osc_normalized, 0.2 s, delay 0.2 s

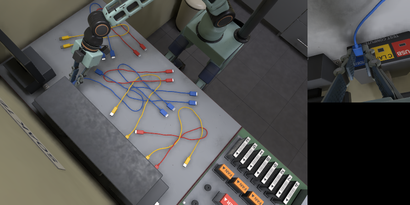R 724 -202 875, 58 0 -82, -1 100 0, 19. Base. Camera 851 229 1786, -31 -15 -94, -69 71 12

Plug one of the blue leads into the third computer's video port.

[0.053, -0.005, -0.005, 0.005, -0.033, 0.000, 1.00, -0.002, 0.000, -0.001]
